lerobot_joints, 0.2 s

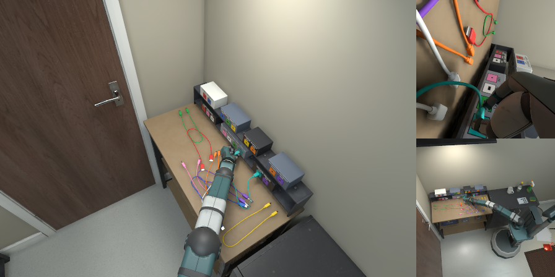R joints 44 82 39 -12 -64, 672 -624 58, 10 -85 -51, 99 4 13, 3, tips 17 35 123, 17 59 125, 6 45 63. Torso joints 619. Base. Camera 150 -144 977, 56 -33 -76, -49 -87 3
{"j1.pos": 44.1, "j2.pos": 82.0, "j3.pos": 39.0, "j4.pos": -11.5, "j5.pos": -64.1, "grip.pos": 3, "thumb_x.pos": 16.8, "thumb_y.pos": 34.6, "thumb_z.pos": 123.5, "index_x.pos": 16.8, "index_y.pos": 59.1, "index_z.pos": 125.2, "middle_x.pos": 6.1, "middle_y.pos": 45.5, "middle_z.pos": 63.2, "t1.pos": 619.1, "forward.pos": 0.0, "left.pos": 0.0, "turn_left.pos": 0.0}

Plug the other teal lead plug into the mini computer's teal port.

{"j1.pos": 44.7, "j2.pos": 83.9, "j3.pos": 35.2, "j4.pos": -10.3, "j5.pos": -63.9, "grip.pos": 0, "thumb_x.pos": 20.5, "thumb_y.pos": 73.3, "thumb_z.pos": 102.6, "index_x.pos": 23.5, "index_y.pos": 21.3, "index_z.pos": 102.7, "middle_x.pos": 6.1, "middle_y.pos": 45.5, "middle_z.pos": 63.0, "t1.pos": 619.1, "forward.pos": 0.0, "left.pos": 0.0, "turn_left.pos": 0.0}
